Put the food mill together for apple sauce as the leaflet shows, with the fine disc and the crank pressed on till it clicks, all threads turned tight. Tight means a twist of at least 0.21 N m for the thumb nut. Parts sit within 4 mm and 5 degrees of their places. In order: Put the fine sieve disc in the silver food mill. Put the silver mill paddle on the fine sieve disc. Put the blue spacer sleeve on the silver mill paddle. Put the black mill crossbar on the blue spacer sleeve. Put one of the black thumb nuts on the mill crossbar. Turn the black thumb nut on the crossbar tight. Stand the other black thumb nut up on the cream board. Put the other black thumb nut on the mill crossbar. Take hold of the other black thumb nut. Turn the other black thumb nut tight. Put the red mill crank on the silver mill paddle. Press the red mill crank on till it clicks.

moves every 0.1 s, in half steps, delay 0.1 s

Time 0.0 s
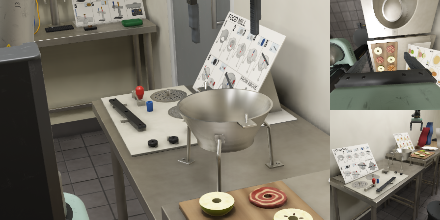C521 R524563508500600500596500529110e440495475

hold
B505500500
B518500500
B534500500
B544500500
B547500499
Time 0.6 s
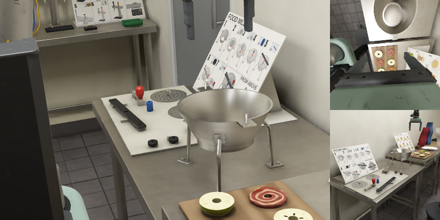C521 R520563521500600500596500529110e437495487

B541500499
B528500500
B511500500
hold
hold
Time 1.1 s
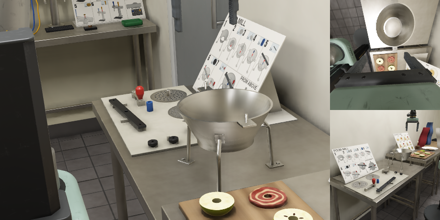C521 R517563533500600500596500528110e433495500

hold
hold
hold
R499484532502510501460
R499472564506520500460
R497498585508520501460
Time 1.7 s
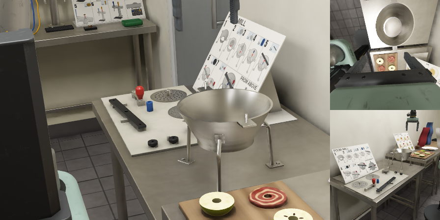C521 R516561537500600501597500523089e434496502

R496530588508518501460
R496546593508516501500
R497548591508514501500
R496550588506510500500
R494552588504506500500
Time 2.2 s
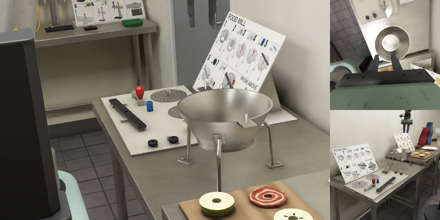C521 R515570562499600508600500508034e437500516

R493554590
R494554588
R493554585502502501500
R493554585
R493556585
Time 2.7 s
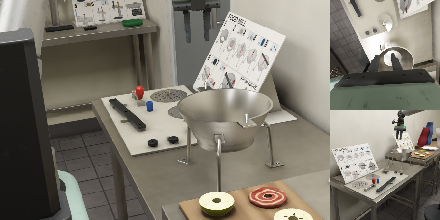C521 R513585586499600510600500505034e441508533

R495556586
R493554585e508546563
R493554585
R492554587
R496554584503502499500
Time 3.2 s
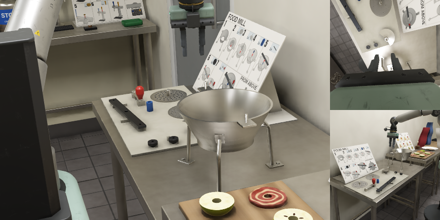C521 R511600611499600510600501505034e444522550

R493556585503504499500
R493556585503506499500
R493558585504510500500
R494558583506514500500
R494560581507518498500
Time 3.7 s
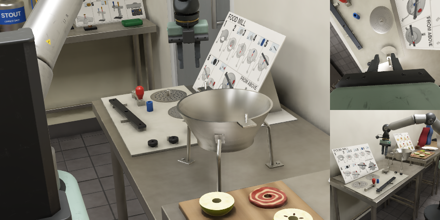C521 R509616634500599512600500498034e449540564

R494562581509522499500
R494564581509526499500
R496564578510526497500
R497566563508520497500
R498560544507514498500
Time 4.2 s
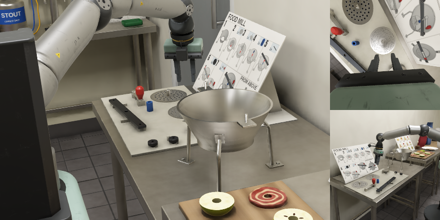C521 R507634656504598518597500477034e453564573

R502536522504508500500
R502510507
hold
hold
R501540509
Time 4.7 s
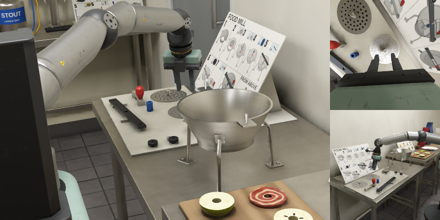C521 R507641660506598520596500472034e454569574

R502578518500502500500
R503584514
R501558503
R500530500
hold
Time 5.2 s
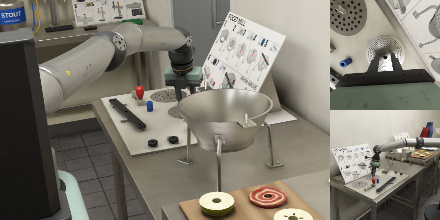C521 R507657663506598520596500471034e458584574

hold
hold
R500500500500500500466
hold
hold
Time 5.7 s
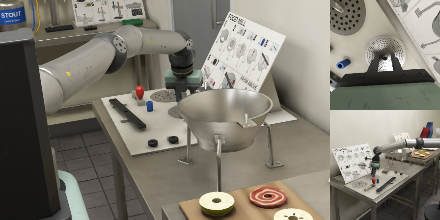C521 R507658663506598520596500471016e458584574

hold
R501494498
R501466487500502500500
R500434472500506500500e463406503
R501416453500512500500e453384495
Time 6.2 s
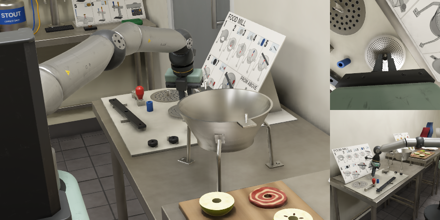C521 R507653661506598520595500470013e454573575

R503418437500518500500e449382487
R504418429500520500500e457390479
R505420427498518499500e465402469
R507424426497518501500
R508426424497520501500
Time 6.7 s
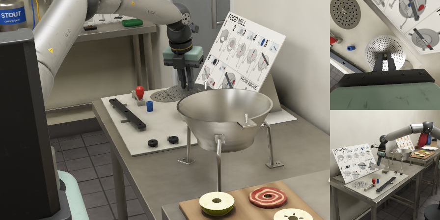C521 R508630643509598519589500455013e443544568

R512430419498520499500
R513434415500518500500
R518440415500520500500
R521444412498520499500
R519448411497520501500
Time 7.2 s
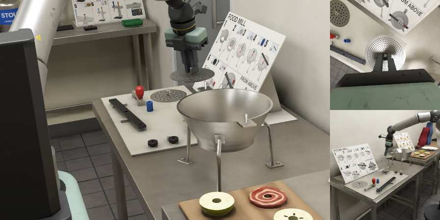C521 R512612620513598517579500439013e437524555

R522450408497520501500e485456460
R524458404500522500500e485460460
R523468402500524500500
R524476398498526499500
R525484396498528499500
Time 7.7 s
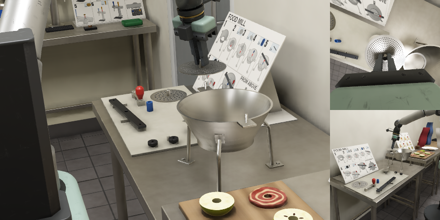C521 R518601593516598514564501424013e434513543

R524494398500530500500
R525500396500530500500
R522508397497530501500
R519518400497530501500e504492489
R513538421500526500500e506500500
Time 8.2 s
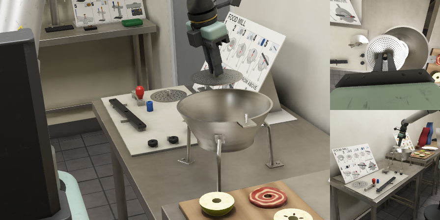C521 R525601565519598508540500408013e435508535

R507550447500520500500
R504534474
R501510492
hold
hold
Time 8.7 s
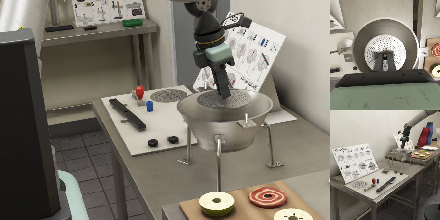C521 R527609554520598506529500404013e437509536

R499542502
R499586502
R502602501
R500592500501500498500
R500568500
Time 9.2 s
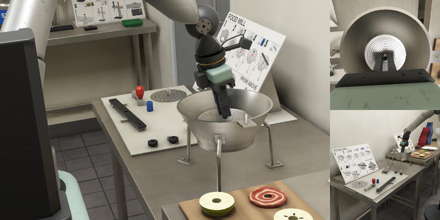C521 R527627555520598506529500404013e445515542

R500540500
R498518499
hold
hold
R500502500500500500519
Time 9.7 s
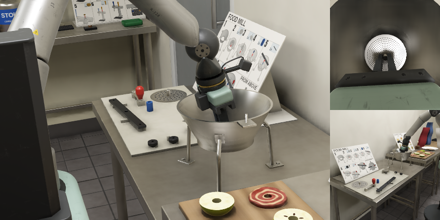C521 R527635555520598506529500404013e448517544

hold
R500502500
hold
R499480502
R498442506
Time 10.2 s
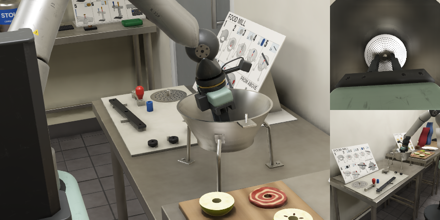C521 R527633555520598506529500404032e447516543

R493418523499500502500
R490416550e452488503
R487420568498502506500e456498513
R481422572496504509500e469504514
R481434578498506512500e480512518
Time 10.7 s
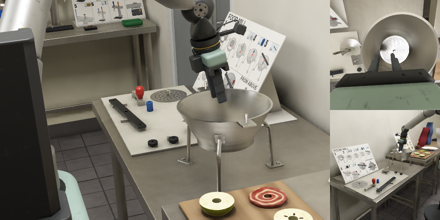C521 R523611568516599504527500404032e435513543

R478452590498506510500e487520527
R477474598497504507500e492528538
R478494603e498536544
R480512604500500506500e505546547
R478524603499500513500
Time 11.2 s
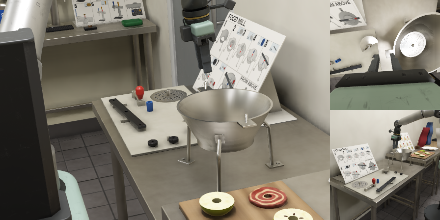C521 R517605595509600502524500403032e434522554

R478536590497502514500
R482548570498502512500
R489542545499500508500
R497520520
R499504504502500501500
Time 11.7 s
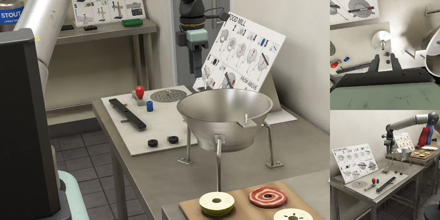C521 R513614612500600499524499403032e440534563

hold
hold
R501542509
R502580518
R502584516
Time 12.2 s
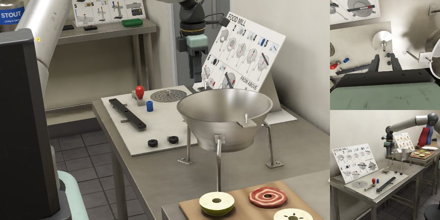C521 R513623614500600500523500403032e441538565

R500564504
R500558500
R502552501
R500532500e498518510
hold
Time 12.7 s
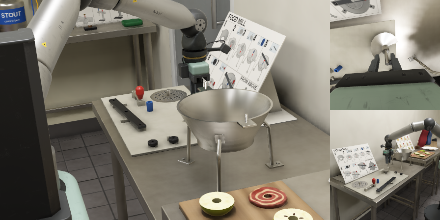C521 R513638614500600500523500403032e442545569

hold
hold
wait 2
R501502498500500500487
R503502499500500500468
hold
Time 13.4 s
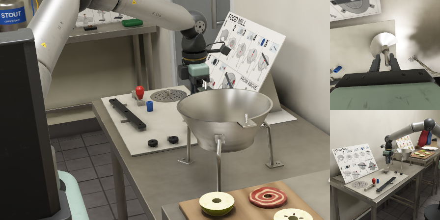C521 R513638614500600500523500403010e442545569

R500500500
hold
R500494500
R503464497
R507428492
R512406485
